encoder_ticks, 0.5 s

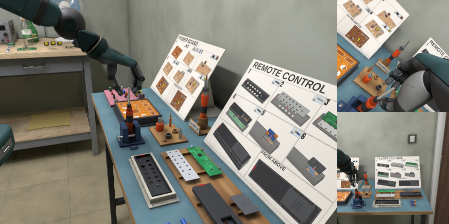R joints -20 -5 122 18 1, 506 178 175, 12 5 -99, 94 33 13, 25, tips 15 27 124, 24 67 125, 6 67 125. Torso joints 492. Base. Camera 614 -568 431, 2 92 -40, 100 -1 2
1821,1996,3438,2253,2056,25,15,27,124,24,67,125,6,67,125,492,0,0,2048

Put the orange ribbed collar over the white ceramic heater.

1808,2172,3219,2399,2174,26,15,26,124,24,68,125,6,68,125,492,0,0,2048
